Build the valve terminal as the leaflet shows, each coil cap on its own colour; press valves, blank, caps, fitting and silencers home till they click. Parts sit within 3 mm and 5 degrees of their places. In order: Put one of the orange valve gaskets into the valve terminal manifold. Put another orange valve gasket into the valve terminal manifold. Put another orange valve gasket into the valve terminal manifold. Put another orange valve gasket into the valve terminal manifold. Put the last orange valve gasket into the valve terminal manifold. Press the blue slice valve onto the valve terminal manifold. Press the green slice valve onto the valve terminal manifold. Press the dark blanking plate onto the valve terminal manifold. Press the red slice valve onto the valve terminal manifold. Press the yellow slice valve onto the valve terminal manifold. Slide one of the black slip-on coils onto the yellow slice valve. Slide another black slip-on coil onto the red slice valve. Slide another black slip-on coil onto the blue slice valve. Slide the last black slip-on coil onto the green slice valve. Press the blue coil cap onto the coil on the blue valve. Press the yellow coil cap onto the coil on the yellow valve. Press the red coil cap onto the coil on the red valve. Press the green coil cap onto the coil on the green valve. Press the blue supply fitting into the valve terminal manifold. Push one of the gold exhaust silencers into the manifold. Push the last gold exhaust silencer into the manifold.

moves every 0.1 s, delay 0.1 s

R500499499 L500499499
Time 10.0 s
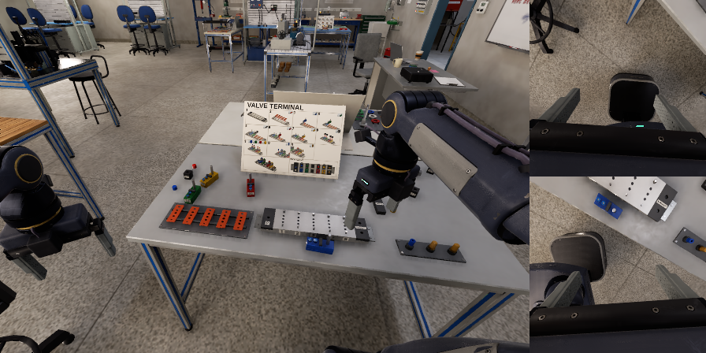C537 R556594337500600500590500543110e560538259 L404607317500600500590500543110e414540240 E475537

R500498499 L500497499
R500493499e500493500 L500493499e500493500
R500486499e500486500 L501486499e500485500
R501480499e500480500 L501480499e500480500
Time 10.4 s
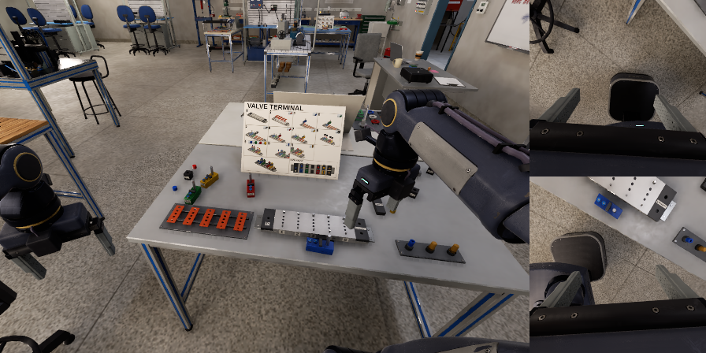C537 R556593337500600500590500543110e560539259 L404607317500600500590500543110e414541240 E475537

R501476498e500480500 L500476498e500480499
R500474499e500480500 L500474498e500480499
R500476499e500480500 L500477499e500480500
R500479499e500480500 L500480500e500480500
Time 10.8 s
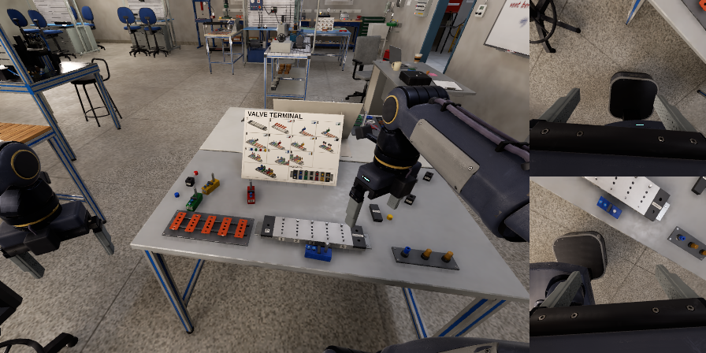C537 R556592338500600500590500543110e560539259 L404605317500600500590500543110e414541240 E475537

R500480499e500480500 L500480499e500480500
R500480499e500480500 L500479499e500479500
R500480498e500480499 L500479499e500479500
R500480498e500480499 L500480499e500479500
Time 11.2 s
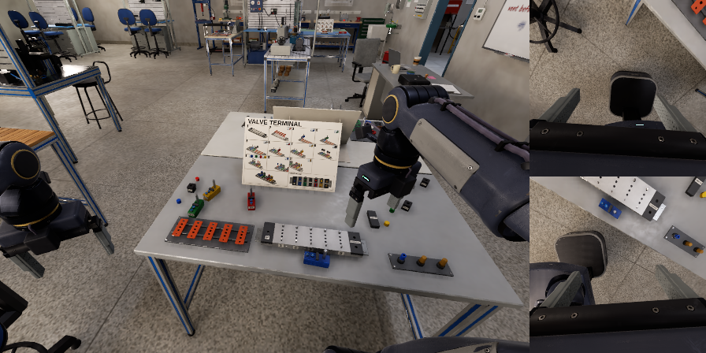C537 R556592337500600500590500543110e560538259 L404605317500600500590500543110e414540240 E475537

R500479499e500479500 L500479499e500479500
R501478499e500479500 L501478499e500479500
R501479499e500480500 L501479499e500480500
R500481499e500480500 L500481498e500480500
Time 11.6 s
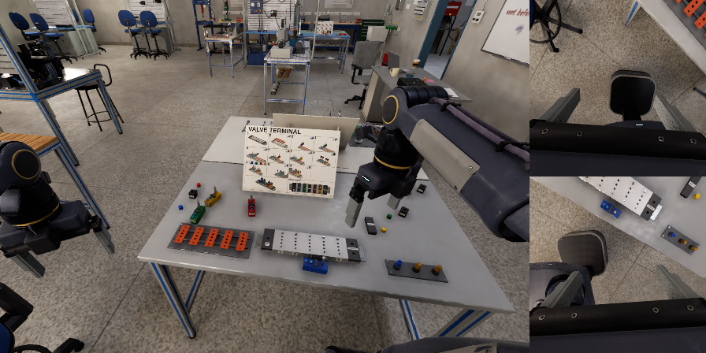C537 R556592337500600500590500543110e560538259 L404605317500600500590500543110e414540240 E475537

R500482499e500479500 L500483498e500479500
R500487498e500481499 L500487499e500482500
Re500490499 L500493499
hold
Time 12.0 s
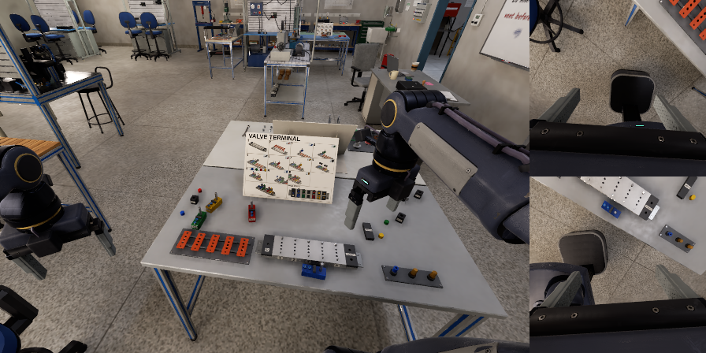C537 R556594337500600500590500543110e560538259 L404607317500600500590500543110e414540240 E475537

hold
R500498499
hold
hold
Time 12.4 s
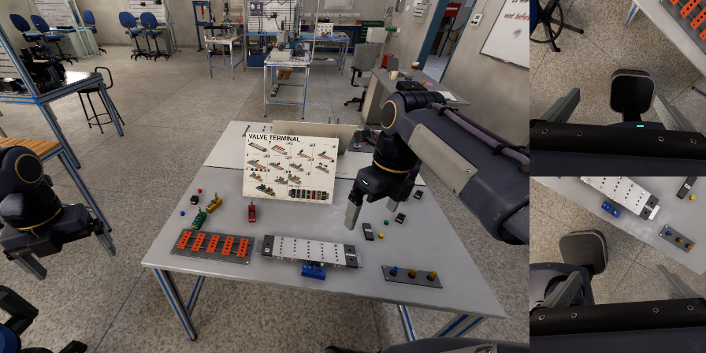C537 R556594337500600500590500543110e560538259 L404607317500600500590500543110e414540240 E475537

B503497495
B509490484
B517482470
B524475458
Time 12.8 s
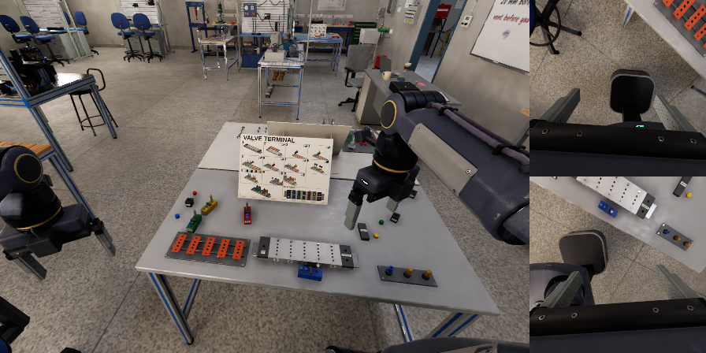C537 R556594338500600500590500543110e560538260 L404607318500600500590500543110e414540241 E475537

B529468447
B533462438
B537456430
B539454426
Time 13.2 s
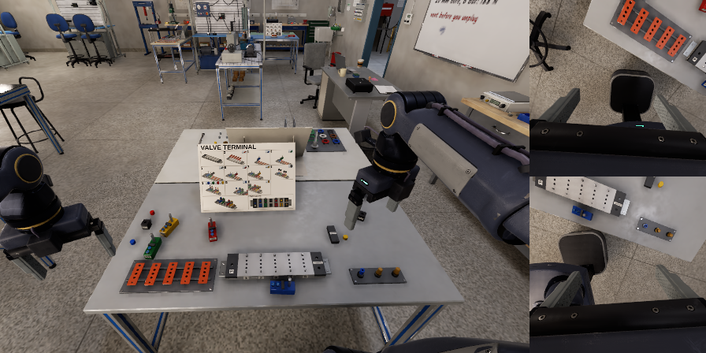C537 R556594338500600500590500543110e558538259 L404607317500600500590500543110e413540235 E475537

B540454426
L501499498 B539455427
B536458432
B533462438
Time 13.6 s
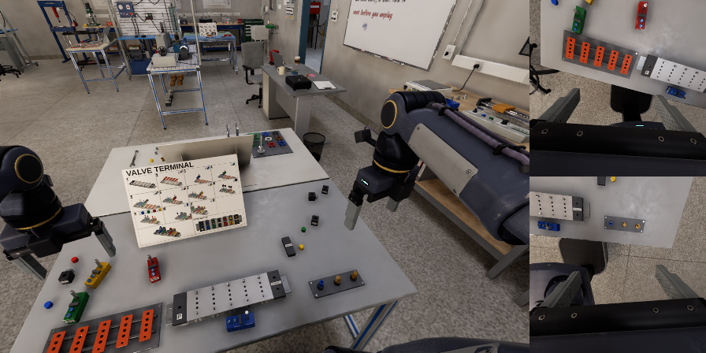C537 R556594337500600500590500543110e560538258 L404607317500600500590500543110e414540239 E475537

B529468447
B523475457
B517482470
B510490483
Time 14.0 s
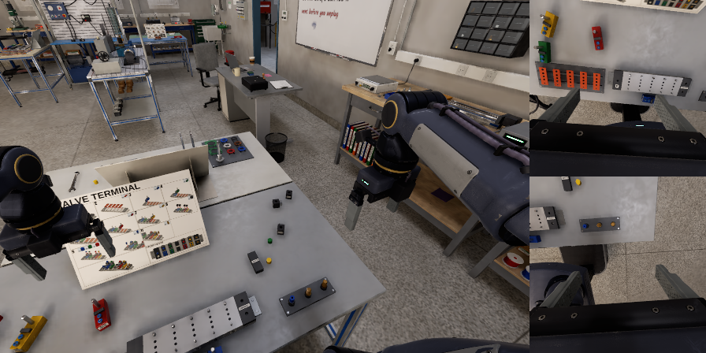C537 R556594337500600500590500543110e559538258 L404607317500600500590500543110e414540239 E475537

hold
hold
hold
hold
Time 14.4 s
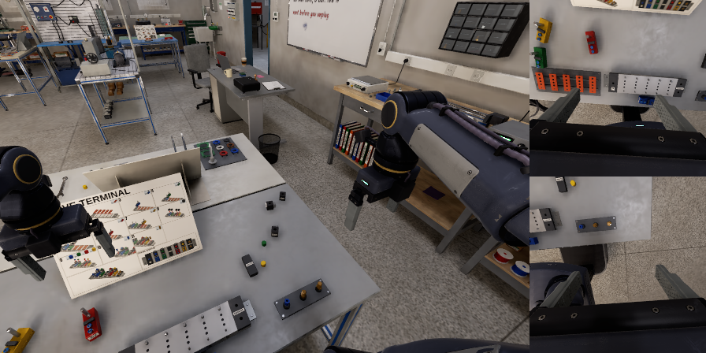C537 R556594337500600500590500543110e560538259 L404607317500600500590500543110e414540240 E475537

R501500501
hold
hold
E501501
E517510
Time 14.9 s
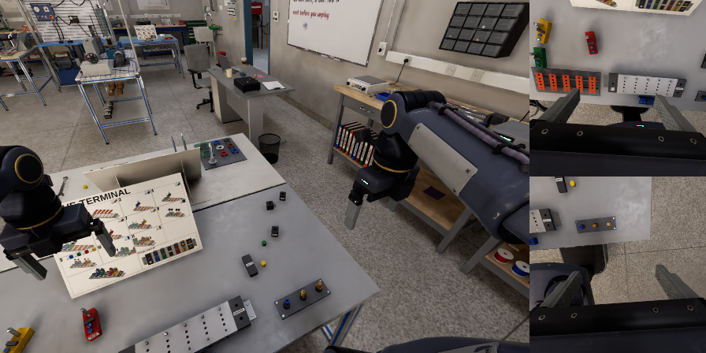C537 R556594337500600500590500543110e560538259 L404607317500600500590500543110e414540240 E475537

E545528
E577548
E598562
E598562
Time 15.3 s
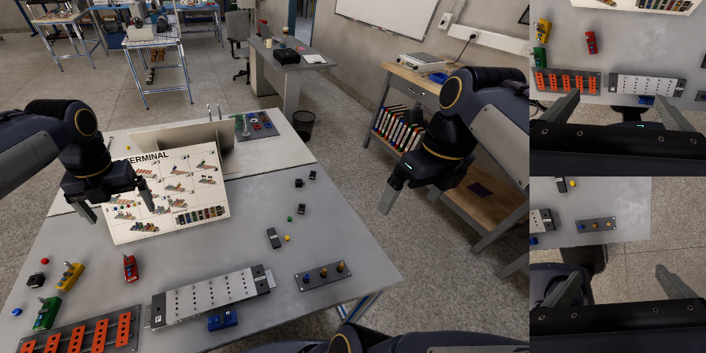C545 R577591325500600500597500523110e565535247 L425604336500600500597500523110e418538259 E487545

E578549
hold
hold
hold
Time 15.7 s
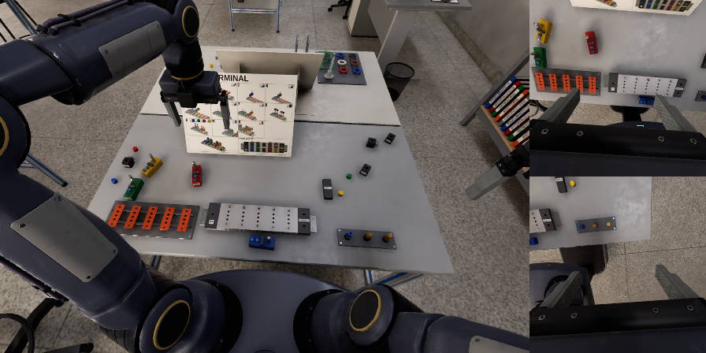C556 R603587298500600500600500491110e567532229 L462600357500600500600500491110e432534286 E505556

hold
hold
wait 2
L495511494500500500460
L489524489500500500460
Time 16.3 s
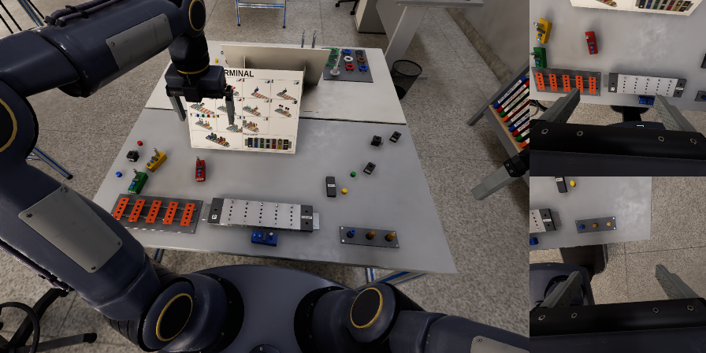C557 R604587297500600500600500491110e567532228 L463600357500600500600500491110e432534286 E506557

L481539483500500500460
L476550478
L474556475
L473557475501500500460
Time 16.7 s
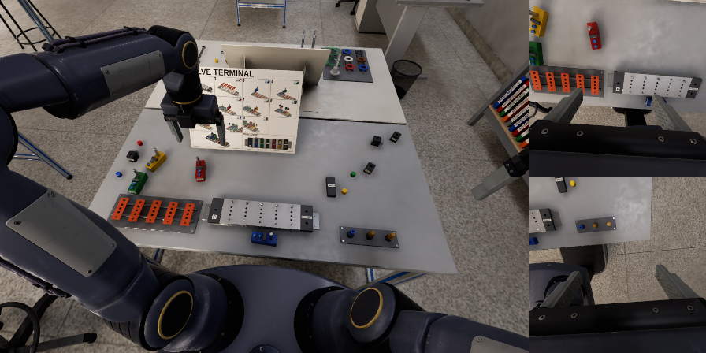C557 R604587297500600500600500491110e567532228 L456617351500600499600500491094e429533282 E506557

L473557475500500500460
L474556476500500500500
L474556476
L474557476
